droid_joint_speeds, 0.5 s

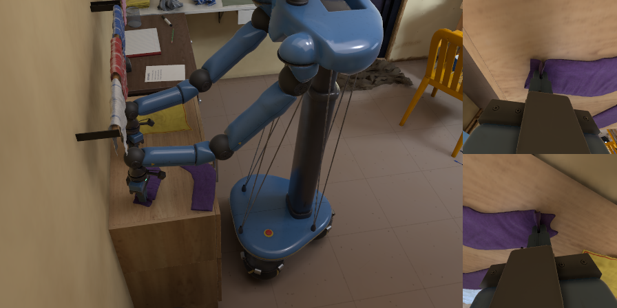R joints -19 51 40 1 -86 -15, 683 3 817, 7 5 -100, 57 -82 0, 4. L joints 4 39 62 0 -101 -25, 654 259 817, 0 0 -100, -35 -94 0, 4. Torso joints 611. Base. Camera 518 1367 2124, -13 -70 -71, -98 18 1

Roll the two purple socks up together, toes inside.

[-0.02, -0.20, 0.56, -0.01, -0.32, 0.02, 0.99, 0.01, -0.14, 0.43, 0.02, -0.22, 0.01, 0.99, 0.000, 0.000, 0.000, 0.000]
